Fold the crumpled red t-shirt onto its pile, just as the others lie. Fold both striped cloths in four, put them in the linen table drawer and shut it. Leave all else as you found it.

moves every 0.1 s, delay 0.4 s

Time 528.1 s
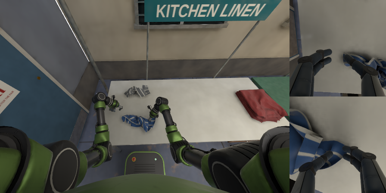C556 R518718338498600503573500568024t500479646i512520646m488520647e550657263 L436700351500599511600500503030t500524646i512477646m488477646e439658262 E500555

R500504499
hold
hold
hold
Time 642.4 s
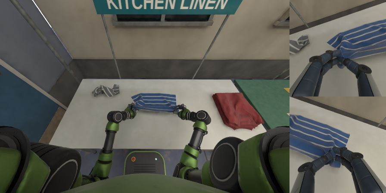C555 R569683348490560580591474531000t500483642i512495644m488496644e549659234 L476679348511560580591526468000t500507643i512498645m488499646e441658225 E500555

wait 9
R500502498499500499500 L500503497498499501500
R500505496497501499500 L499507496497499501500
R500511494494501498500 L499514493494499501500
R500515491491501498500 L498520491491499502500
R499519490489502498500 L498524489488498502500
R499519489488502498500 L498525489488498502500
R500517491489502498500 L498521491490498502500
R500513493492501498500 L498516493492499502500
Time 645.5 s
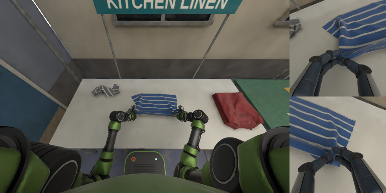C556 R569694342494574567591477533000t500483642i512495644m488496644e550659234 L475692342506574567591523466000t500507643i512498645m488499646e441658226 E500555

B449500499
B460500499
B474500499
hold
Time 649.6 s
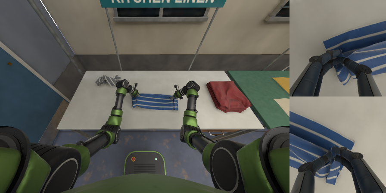C556 R570694382496592538591487539000t500483642i512495644m488496644e565650283 L477692386503592538591513462000t500507643i512498645m488499646e449650284 E500555

R500508508496500500500 L499509510496500500500
R500504504 L499504505498500500500
R500501501499500500500
hold
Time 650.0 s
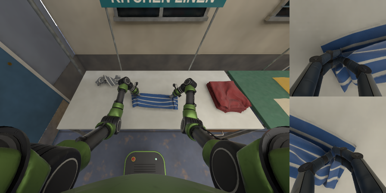C556 R571699388497596529591491540000t500483642i512495644m488496644e567644293 L477699392503596529592509461000t500507643i512498645m488499646e449643295 E500555

R500499499
hold
hold
hold
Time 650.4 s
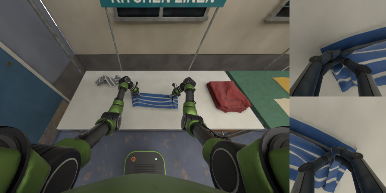C556 R571701389497596527591492540000t500483642i512495644m488496644e568641297 L477701394503596527592508461000t500507643i512498645m488499646e450640300 E500555

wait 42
R500500500 L499500501
R500501502 L499502503
R500503505500500499500 L499504506
R500505507 L499505508499500501500
R500507510499500499500 L499507511
R500508512 L499508514
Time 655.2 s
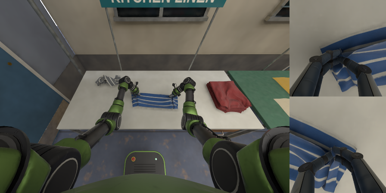C556 R571701390497596526591492540000t500483642i512495644m488496644e568640298 L477701394503596527592508461000t500507643i512498645m488499646e450639300 E500555

R500508512 L499509514
R500508510500500499500 L499507513
R499506508 L499505509500499501500
R499503505500500499500 L499503505
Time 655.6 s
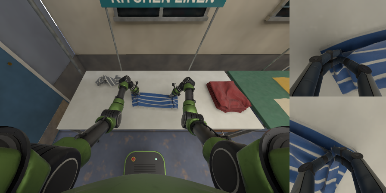C556 R571703392498597526591491540000t500483642i512495644m488496644e568638300 L477703397502597526592508461000t500507643i512498645m488499646e450637304 E500555

L499502502
R500500500 L499500501500500500500
hold
hold
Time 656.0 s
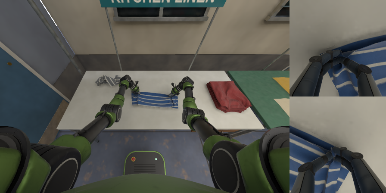C556 R571706395498597525591491540000t500483642i512495644m488496644e569634305 L476706401502597526592509461000t500507643i512498645m488499646e451631310 E500555

hold
hold
hold
R500499499t500520491i500487491m500486491 Lt500479487i500517490m500518489
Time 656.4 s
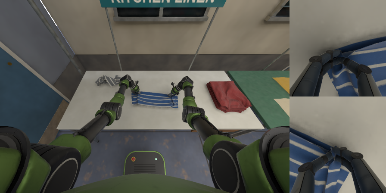C556 R571706396499597525591491540000t500483642i512495644m488496644e569633306 L476706403501597525592509461000t500507643i512498645m488499646e451629312 E500555

R501499500t500507498i500506499m500505499 L498499499t500496497i500499497m500499497
R503499500t500492503i500526503m500524503 L496499500t500516502i500482501m500479501
R504498500t500487504i500525503m500526503 L495499500t500522503i500475501
R503498500t500485504i500528502m500529502 L495499500t500522503i500475502m500476501
R503498500t500492502i500515501m500515501 L496499500t500511502i500487501m500486501
R503499500t500498500i500507500m500506500 L496498500t500503500m500493500
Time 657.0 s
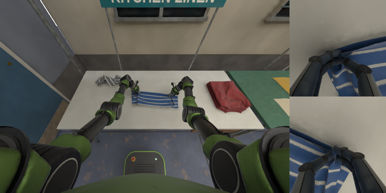C556 R571707397499597525591491540000t500485642i512500644m488500644e569633307 L476707403501597525592509461000t500508642i512496645m488496645e451629312 E500555

R503499500 L496498500
R503499500 L496498500t500499500
R503499501 L496499500
R503499501 L496499500
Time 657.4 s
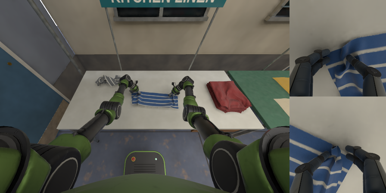C556 R573706397499597525591491540041t500470646i512528647m488528647e570632307 L475707403501597525592509461041t500530646i512472647m488473647e450628312 E500555

R503499500 L496499500
R503498500 L496499500
R503498500 L496499499
R503498500 L496499499
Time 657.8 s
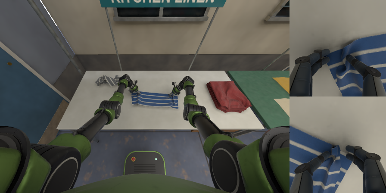C556 R574707398499597525591491540040t500471645i512528646m488528647e570631308 L474707404501597525592509461040t500529646i512472647m488472646e450628313 E500555

R503499500 L496499499
hold
L498498499
hold
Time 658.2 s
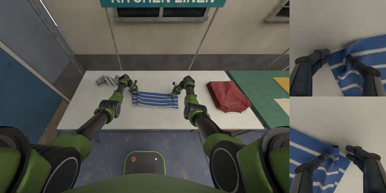C556 R575706398499597525591491540040t500471645i512528646m488528647e571629309 L473707404501597525592509461040t500529646i512472647m488472646e449627314 E500555

hold
hold
hold
hold
hold
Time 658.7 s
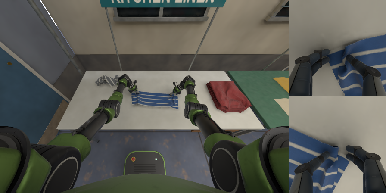C556 R576707399499597525591491540040t500471645i512528646m488528646e572628310 L472707404501597525592509461040t500529646i512472647m488472646e449626314 E500555

R499498498 L500498498
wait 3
R500496498 L499496497
R500493498 L499494498
R500488498 L499489498
R500483498 L499484498
R501477498 L498477497
R502472498501500500500 L496472497501500500500
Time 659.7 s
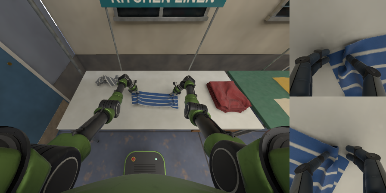C556 R575706398499597525591491540040t500471645i512528646m488528646e571629310 L472706404501597525592509461040t500529646i512472647m488472646e449627314 E500555

R505466496502500501500 L494466496502500500500
R507461494504500501500 L491461494504500499500
R509459493505500501500 L490458493505500499500
R510459492505500501500 L489460492505500499500
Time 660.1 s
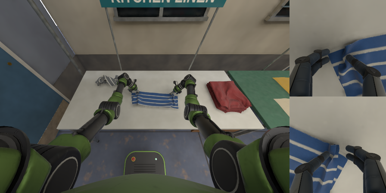C556 R576702398499597525591491540040t500471645i512528646m488528646e571630308 L472702404501597525592509461040t500529646i512472647m488472646e449629312 E500555

R509466493505500501500 L490466493505500499500
R507475494 L492475495
R504485496 L495485496502500500500
R502492498501500500500
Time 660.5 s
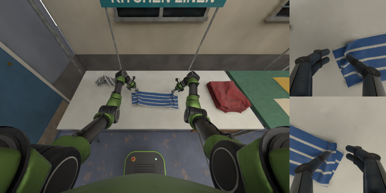C556 R578691397498596529591490540040t500471645i512528646m488528646e572634304 L469691403502596529592510461040t500529646i512472647m488472646e447634307 E500555

hold
hold
hold
R498499497501502500500t500502500i500497500m500497500 L502499498t500504500i500496500m500496500
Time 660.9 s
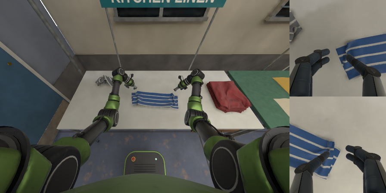C556 R580682396497594533591489539040t500471645i512528646m488528646e573636302 L467682402503594533592511462040t500529646i512472647m488472646e446637304 E500555

R497499495501504500500t500505499i500496499m500496499 L506499497500499499500t500507500i500493500m500492500
R495500491503508500500t500502500i500498500m500498500 L512499495499498499500t500507500m500493500
R494499489504512500500t500506498i500496499m500496499 L517500492499497499500
R491500485505516500500t500499501i500500501m500500501 L523500490498496499500
